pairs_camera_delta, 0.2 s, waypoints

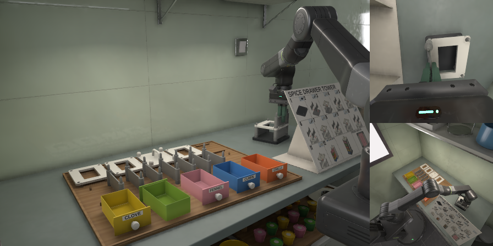R 434 -16 1325, 3 97 24, -74 -14 66, 3. Base. Camera 410, -3 -97 -24

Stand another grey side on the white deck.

position x=+0 y=+2 z=+1 rotation rx=-0.2 ry=+0.0 rz=+0.1 grip=-3 | base forward=+0 left=+0 turn_left=+0.0
